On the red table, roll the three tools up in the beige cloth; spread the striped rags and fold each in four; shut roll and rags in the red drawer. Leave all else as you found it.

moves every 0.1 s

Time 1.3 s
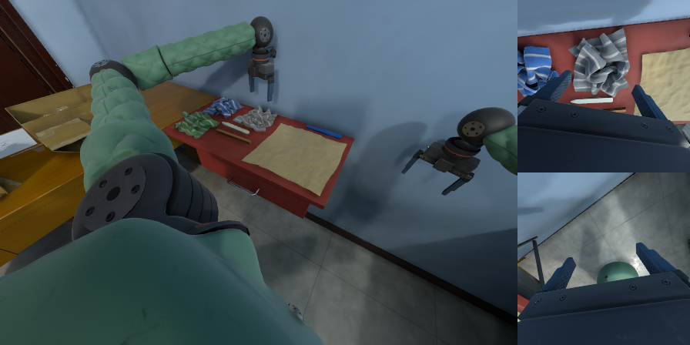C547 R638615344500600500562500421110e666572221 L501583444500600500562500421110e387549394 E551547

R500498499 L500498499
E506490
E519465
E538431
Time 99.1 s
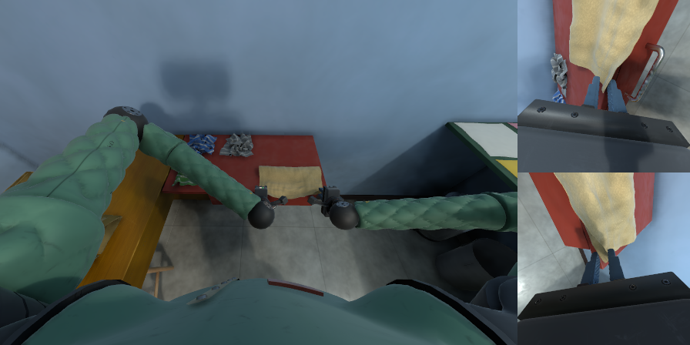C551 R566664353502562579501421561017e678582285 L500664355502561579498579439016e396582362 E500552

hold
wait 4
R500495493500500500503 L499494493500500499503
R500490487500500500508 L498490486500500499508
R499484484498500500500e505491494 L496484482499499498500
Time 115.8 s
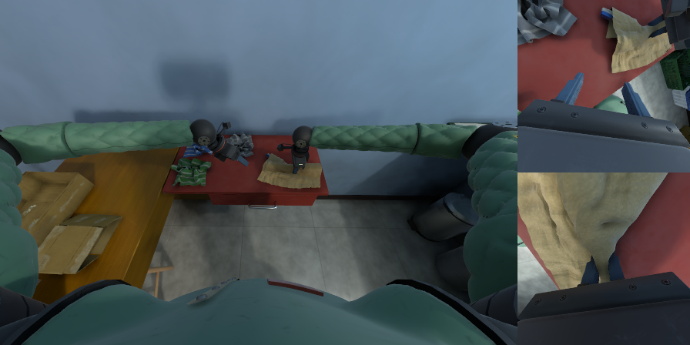C551 R543668384500600501502499600016e651575329 L479640377550585516570472435070e335571325 E500552

hold
R500499499500500500514
R500498499500500500526
R500497499
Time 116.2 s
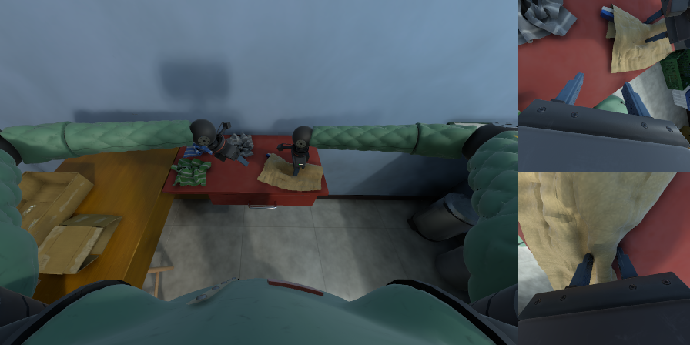C551 R543668384500600501502499600042e651575329 L479640377550585516570472435070e335571325 E500552

R500496499500500500504
R501495499
R501494499
hold
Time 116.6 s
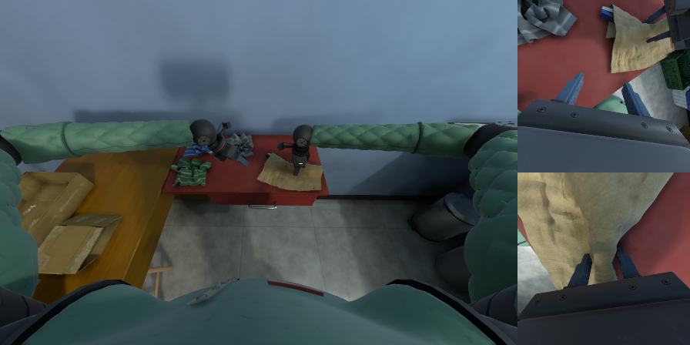C551 R543666384500600501502499600046e651575329 L479640377550585516570472435070e335571325 E500552

hold
R500499499
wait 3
R500493499
R500487498
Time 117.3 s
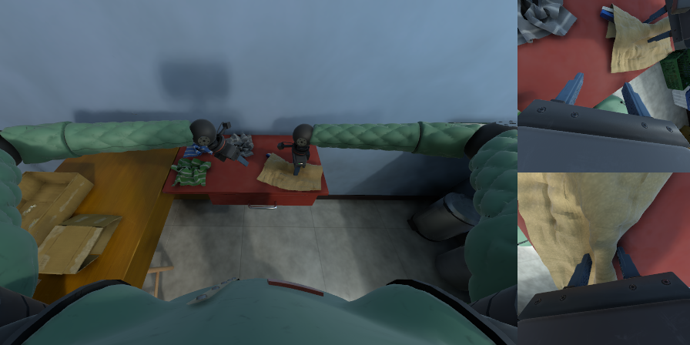C551 R543665384500600501502499600046e651574329 L479640377550585516570472435070e335571325 E500552

R500479498
R499474498500501500500
R499473498500505500500
R500476497500509500500e500491502
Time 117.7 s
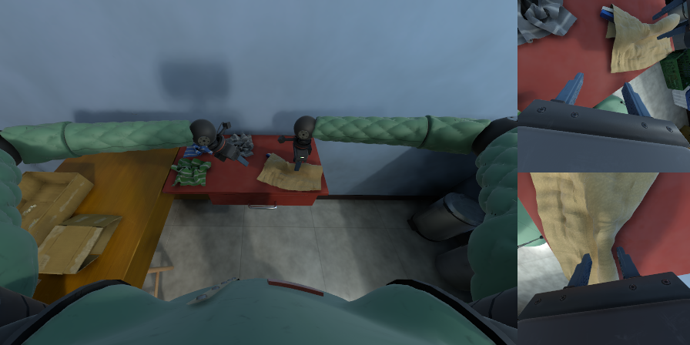C551 R543655384500600501507499600046e652571329 L479640377550585516570472435070e335571325 E500552

R501478497500512500500
R500479497500515500500
R500481496500516500500
R500481496500516500500
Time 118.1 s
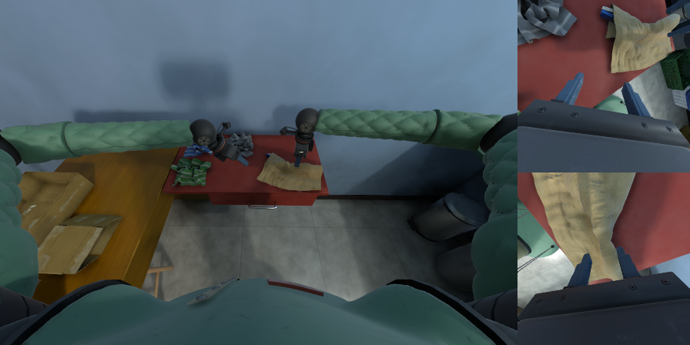C551 R543647383500600501527499596046e654568328 L479640377550585516570472435070e335571325 E500552

R500482496500516500500
R500482496500517500500
R500483496500516500500
R500484496500516500500e499495502
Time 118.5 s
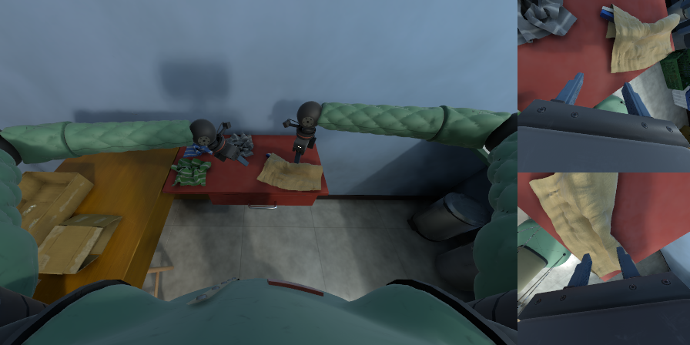C551 R543640381501600501549499587046e655566327 L479640377550585516570472435070e335571325 E500552

R501486495500516500500
R501487495500516500500
R500488495500516501500
R500489495500516501500
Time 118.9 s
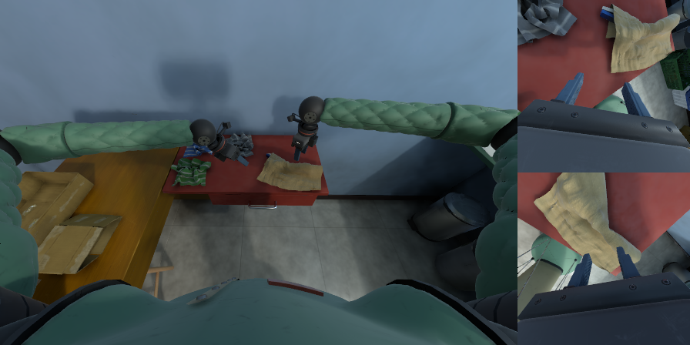C551 R543635380500600501568499573046e656564326 L479640377550585516570472435070e335571325 E500552

R501491494499517500500
R501493494499516500500
R500495495500513500500
R500496496500509500500
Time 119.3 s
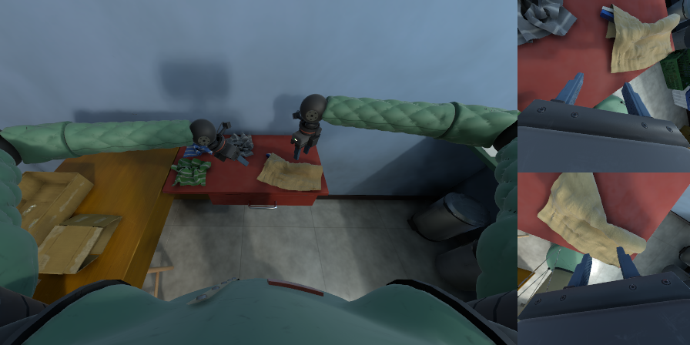C551 R543633378500600500582500557046e657564325 L479640377550585516570472435070e335571325 E500552

R500498497500505500500
hold
R500499499
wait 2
R502501498500497500500e498499502 L502500498501503501500
